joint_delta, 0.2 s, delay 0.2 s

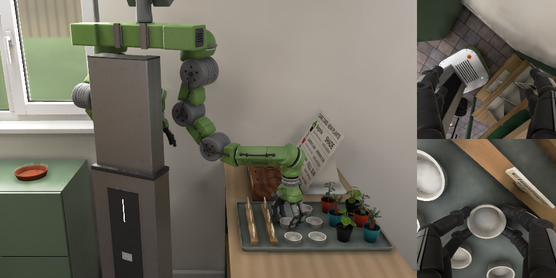R joints 96 -18 50 67 137 124 -24, 40 -572 22, 0 0 -100, 43 90 0, 43, tips 19 -29 146, 18 30 147, -18 29 147, -18 -29 147. L joints -10 -51 73 89 123 144 -76, 339 149 117, 0 0 -100, 87 -49 0, 126, tips 18 74 147, 18 -74 147, -18 -74 147, -18 74 147. Torso joints 755. Base. Camera -1356 -904 797, 86 40 -31, 42 -91 -1

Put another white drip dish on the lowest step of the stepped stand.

R472461565522450580463483t500512497i500483495m500482495r500517495 B500500500
